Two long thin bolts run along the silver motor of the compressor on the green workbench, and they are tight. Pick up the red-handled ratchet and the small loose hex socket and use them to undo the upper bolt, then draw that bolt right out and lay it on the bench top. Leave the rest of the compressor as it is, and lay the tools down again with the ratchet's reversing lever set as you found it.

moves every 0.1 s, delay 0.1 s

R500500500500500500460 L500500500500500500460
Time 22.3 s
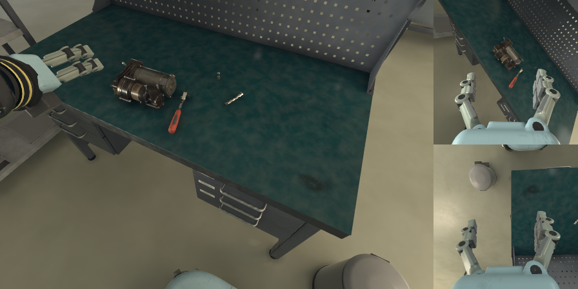C554 R605569303501600500412501547104e569539236 L428567339489554583586463535104e373523241 E527554

R500498505503496501460 L504499504498501501460
R499494512508491502460 L509498510496503503460
R499492517511488503460 L513498514495504504460
R499492519512487503460 L514498515494503505465
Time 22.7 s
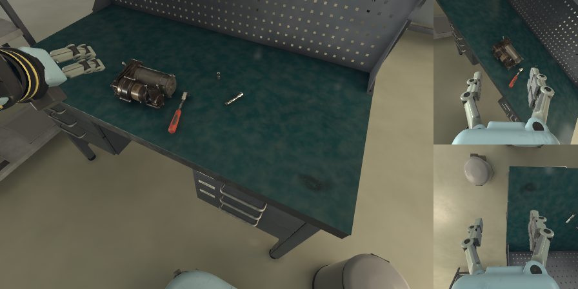C554 R604567307498600510407494536073e570539236 L431567343490558581588468534073e376527245 E527554

R499491518513487502465 L514497515494504505500
R498490518513487502500 L514497515494504504500
R497489517513487502500 L513497514494504503500
R496489518513487502500 L513498514494505503500
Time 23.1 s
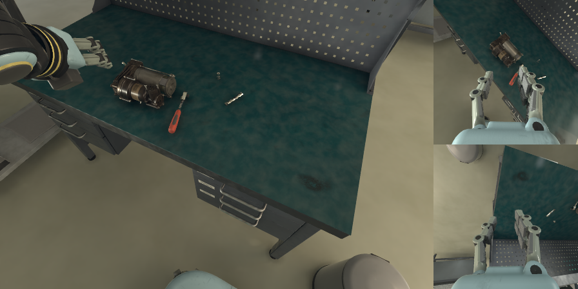C554 R603563315491596527402487516038e573538235 L437566349490564576592477532052e384534251 E527554

R497489517513487502500 L513498513494505504500
R496489517513487502500 L513497513494505504500
R496489516513487502500 L512497512494505503500
R496489516513487502500 L511497512494504503500
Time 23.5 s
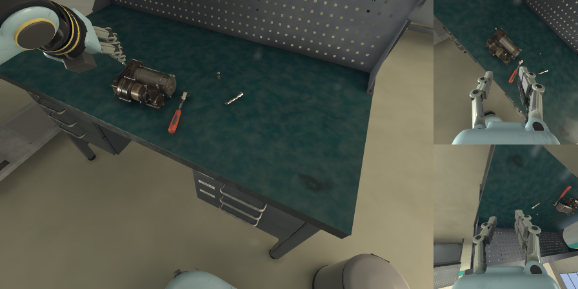C554 R602559323482589542402483493038e576538234 L442565355492570570595485526052e392540258 E527554

R496489516514488502500 L511497512494504503500
R495489515514488502500 L512497512494505503500
R495489514514488502500 L511497512494505503500
R495488514514488502500 L510497511494505503500
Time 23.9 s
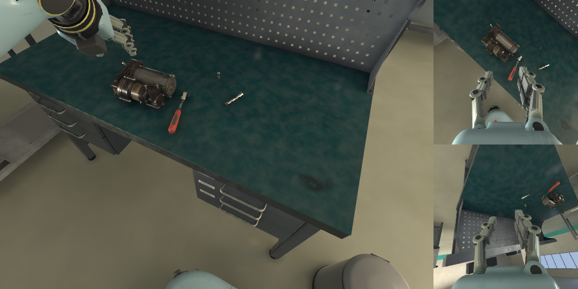C555 R605552327471579554405484472038e584534231 L452561358492576564597492521052e405541263 E527554

R495488514514489502500 L510497510493505503500
R495487514515489502500 L511497510493505503500
R494487513515489502500 L510496510494505503500
R494487512515490502500 L510496510494505502500
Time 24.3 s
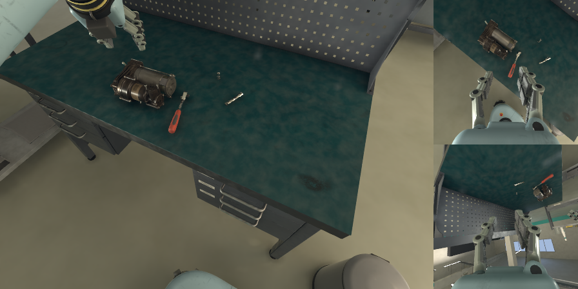C554 R598549336459565564412490454038e582535233 L451563365493582557599498514052e409545274 E527554

R493486512515490502500 L510496510494505502500
R493486512516490501500 L510496510494505502500
R493486511516491501500 L509496509494505502500
R493486510516491502500 L509496509494505502500
